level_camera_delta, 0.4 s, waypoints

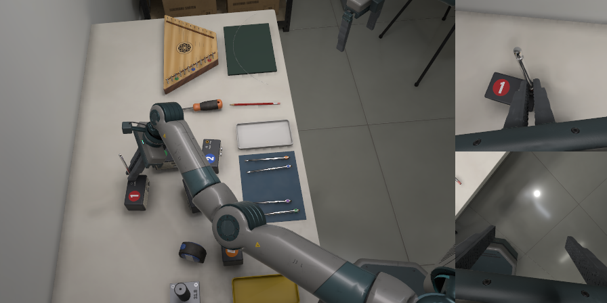R 363 914 946, 0 100 0, 77 0 64, 128. L -329 1053 547, -53 82 -22, -38 0 92, 9. Camera 1126, -4 86 51, 100 4 0

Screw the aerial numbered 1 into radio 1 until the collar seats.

R499500500500500500500 L501504498500529500491
